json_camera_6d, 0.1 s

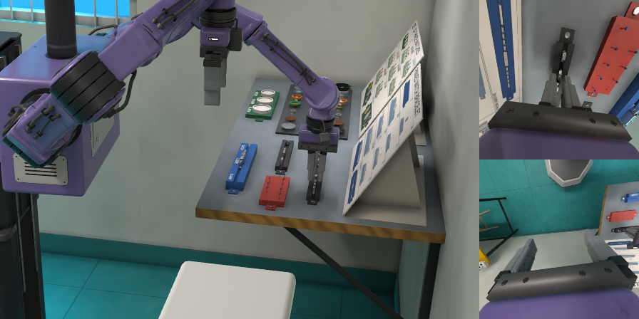R -45 -130 1469, -4 91 40, 8 -40 91, 94. L 188 38 1978, -4 91 41, -99 -10 13, 14. Base. Camera 868, 3 -91 -40
{"right": {"position": [-0.045, -0.130, 1.469], "rotation": [-0.996, -0.066, 0.062, 0.083, -0.401, 0.912], "gripper": 0.094}, "left": {"position": [0.188, 0.038, 1.978], "rotation": [-0.158, 0.396, -0.904, -0.987, -0.098, 0.129], "gripper": 0.014}, "base": [0.000, 0.000, 0.000]}

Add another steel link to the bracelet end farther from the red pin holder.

{"right": {"position": [-0.044, -0.129, 1.469], "rotation": [-0.996, -0.066, 0.062, 0.084, -0.401, 0.912], "gripper": 0.094}, "left": {"position": [0.189, 0.046, 1.981], "rotation": [-0.159, 0.395, -0.905, -0.987, -0.097, 0.131], "gripper": 0.014}, "base": [0.000, 0.000, 0.000]}
